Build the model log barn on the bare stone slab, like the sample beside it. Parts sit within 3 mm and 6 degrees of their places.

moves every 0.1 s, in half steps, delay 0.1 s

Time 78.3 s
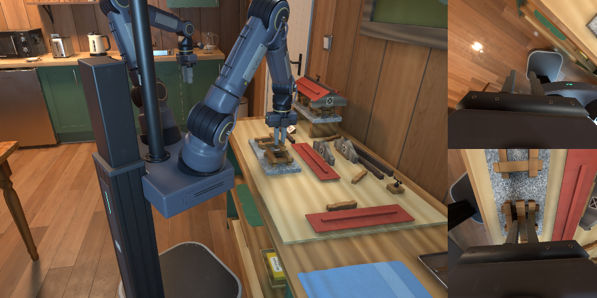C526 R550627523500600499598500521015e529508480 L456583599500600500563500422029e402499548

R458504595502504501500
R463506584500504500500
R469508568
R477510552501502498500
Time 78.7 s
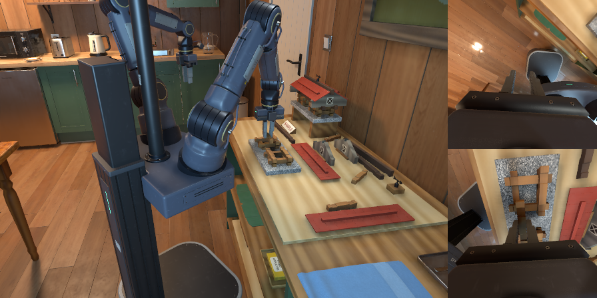C526 R541629544500600499598500517015e526513493 L456584599500600500563500422029e402499548

R483512539503502499500
R488514525
R492514516
R494512508
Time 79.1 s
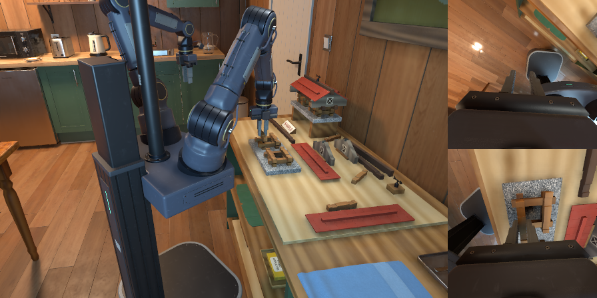C526 R539631550500600500599500517015e525516499 L456583599500600500563500422029e402499548

R498510503
R498508499
R499508497
hold
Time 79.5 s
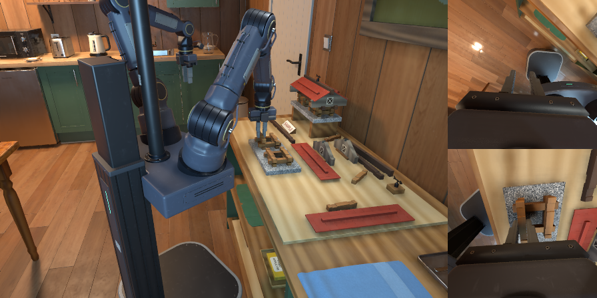C526 R538634551500600500599500517015e526517500 L456583599500600500563500422029e402499548

R499502497
R499500497
R499502497
hold
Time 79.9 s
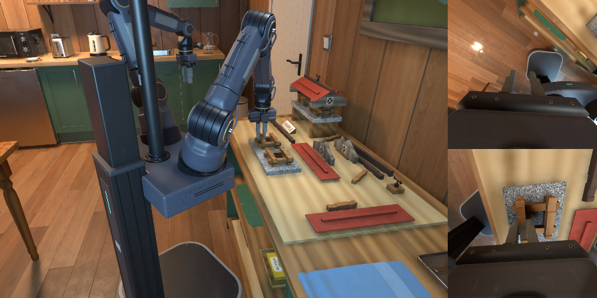C526 R538634551500600500599500517015e526517500 L456583599500600500563500422029e402499548

hold
hold
R501506498
R501514498
R501514498
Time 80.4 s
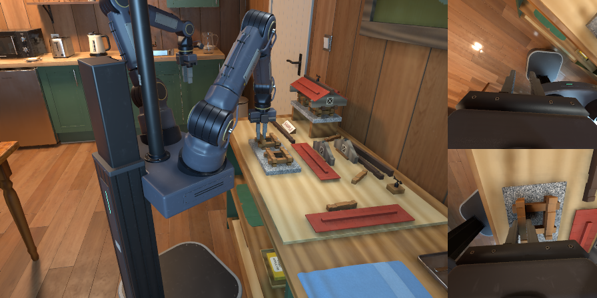C526 R538636551500600500599500517015e526518501 L456583599500600500563500422029e402499548

R501508498
R499504497
hold
hold
hold
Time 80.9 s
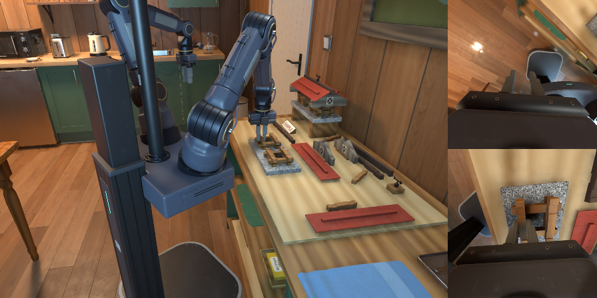C526 R538637551500600500599500517015e526518502 L456584599500600500563500422029e402499548

hold
hold
R499504497500500500514
hold
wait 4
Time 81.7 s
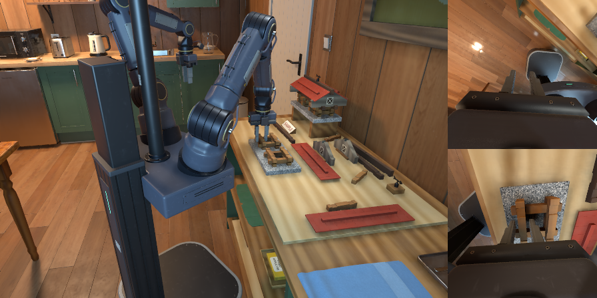C526 R538638551500600500599500516029e526519502 L456584599500600500563500422029e402499548

R501486496500502500494
R503466492500504500500
R512458475500510500500
R526466443500522500500
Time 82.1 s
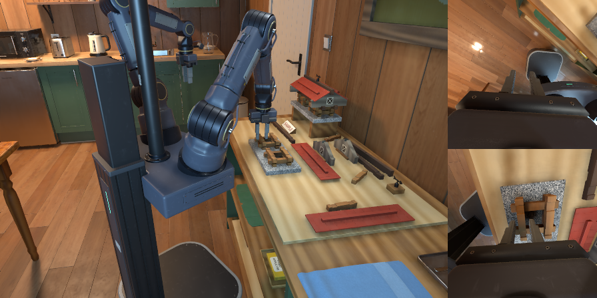C526 R539632549500600500599500513023e526516498 L456583599500600500563500422029e402499548

R540480416502532501500
R545490405502536501500
R549496398500540500500
R549498398498540499500
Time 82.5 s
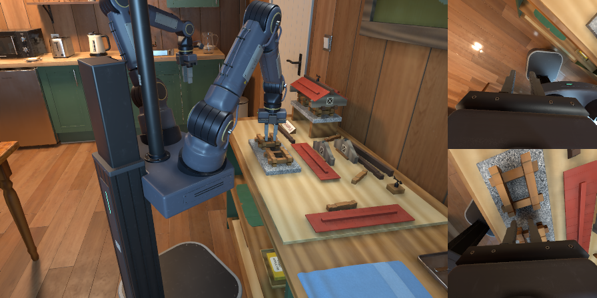C526 R549630530500600500599500488023e528510486 L456583599500600500563500422029e402499548

R548498400500538500500
R548498400500540500500
R548498400500540500500
R549500398498540499500
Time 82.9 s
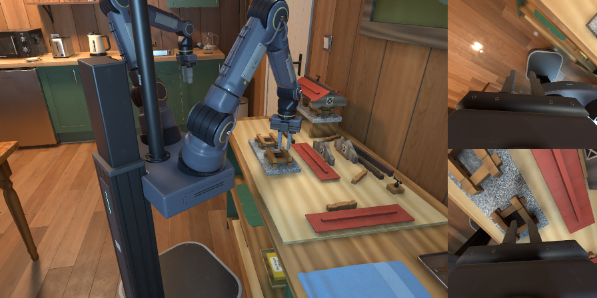C526 R559630510500600501592500460023e530507474 L456583599500600500563500422029e402499548

R551500397498540499500
R548498400500538500500
R548498400500538500500
R548498400500540500500e508502467
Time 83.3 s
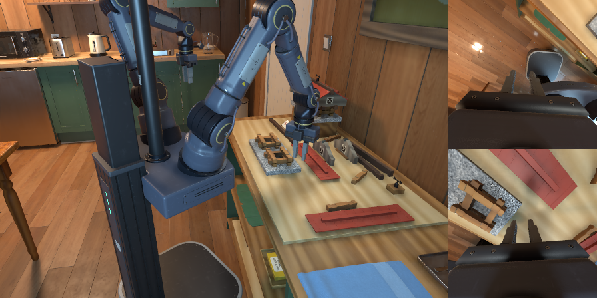C526 R570630489500600501576500435023e532507464 L456583599500600500563500422029e402499548

R548498400498540499500
R548498400498540499500
R549500398500540500500
R547500402500538500500
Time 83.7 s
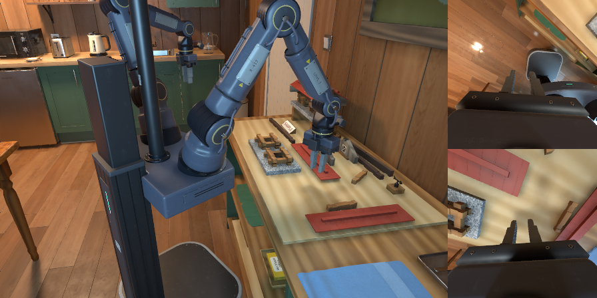C526 R580630468500600500554500416023e535508457 L456583599500600500563500422029e402499548

R544500407500536500500
R538502419500532500500
R533506433498526499500
R527510446498520499500
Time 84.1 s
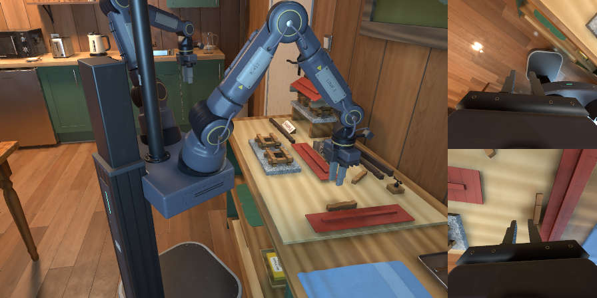C526 R589630450500600500533500406023e539511452 L456583599500600500563500422029e402499548

R518512459500516500500
R511514473500510500500
R506516485498506499500
R501514496
